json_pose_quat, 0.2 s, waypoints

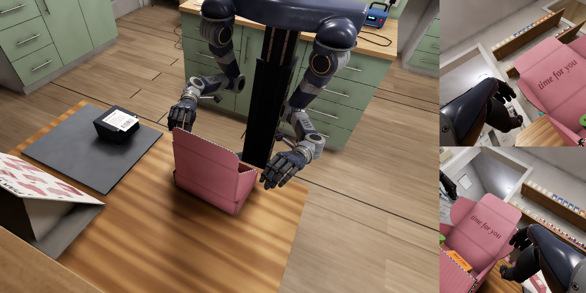R 462 -129 997, 78 27 -56, 53 18 83, 49, tips 19 10 123, 21 74 126, 4 74 125, -13 75 122, -28 77 109. L 519 176 1003, 87 -25 -43, -40 17 -90, 40, tips 16 -19 124, 21 -75 126, 4 -75 125, -13 -75 121, -28 -77 109. Base. Camera 972 226 1609, -62 -28 -73, -44 90 4
{"right": {"position": [0.462, -0.129, 0.997], "rotation": [0.271, 0.513, 0.720, 0.381], "gripper": 0.049, "thumb": [0.019, 0.010, 0.123], "index": [0.021, 0.074, 0.126], "middle": [0.004, 0.074, 0.125], "ring": [-0.013, 0.075, 0.122], "little": [-0.028, 0.077, 0.109]}, "left": {"position": [0.519, 0.176, 1.003], "rotation": [0.332, -0.487, 0.691, -0.418], "gripper": 0.040, "thumb": [0.016, -0.019, 0.124], "index": [0.021, -0.075, 0.126], "middle": [0.004, -0.075, 0.125], "ring": [-0.013, -0.075, 0.121], "little": [-0.028, -0.077, 0.109]}, "base": [0.000, 0.000, 0.000]}

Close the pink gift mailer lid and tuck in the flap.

{"right": {"position": [0.469, -0.157, 1.009], "rotation": [0.272, 0.515, 0.718, 0.381], "gripper": 0.040, "thumb": [0.016, 0.018, 0.125], "index": [0.022, 0.074, 0.126], "ring": [-0.013, 0.074, 0.122]}, "left": {"position": [0.527, 0.185, 1.014], "rotation": [0.273, -0.462, 0.753, -0.381], "gripper": 0.039, "thumb": [0.015, -0.020, 0.124], "index": [0.023, -0.075, 0.125]}}
